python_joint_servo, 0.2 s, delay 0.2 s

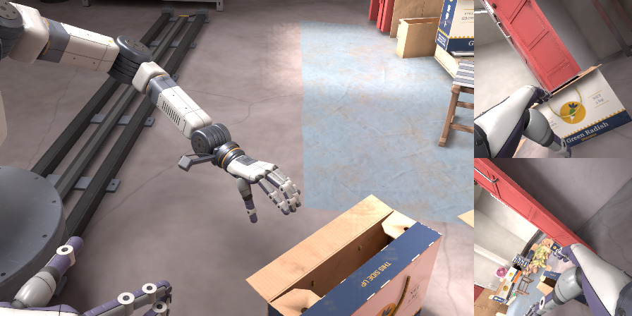R joints 17 17 40 121 -107 84 -121, 503 -331 536, 39 92 -6, 91 -39 -9, 96, tips 15 -12 123, 21 106 124, 4 106 125, -13 107 122, -28 104 102. L joints 49 48 -77 87 68 6 -1, 641 138 248, 47 -45 -76, -62 45 -64, 96, tips 15 12 123, 21 -106 124, 4 -106 125, -13 -107 122, -28 -104 102. Torso joints 95. Camera 676 -688 916, -10 83 -54, 99 12 0
right.servo_j([0.301, 0.299, 0.698, 2.112, -1.863, 1.471, -2.109])
right.gripper.move(0.096)
right.move_thumb(0.015, -0.012, 0.123)
right.move_index(0.021, 0.106, 0.124)
right.move_middle(0.004, 0.106, 0.125)
right.move_ring(-0.013, 0.107, 0.122)
right.move_little(-0.028, 0.104, 0.102)
left.servo_j([0.853, 0.839, -1.337, 1.525, 1.192, 0.106, -0.018])
left.gripper.move(0.096)
left.move_thumb(0.015, 0.012, 0.123)
left.move_index(0.021, -0.106, 0.124)
left.move_middle(0.004, -0.106, 0.125)
left.move_ring(-0.013, -0.107, 0.122)
left.move_little(-0.028, -0.104, 0.102)
torso.move(0.095)

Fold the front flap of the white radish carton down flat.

left.servo_j([0.915, 0.818, -1.415, 1.494, 1.147, 0.093, -0.004])
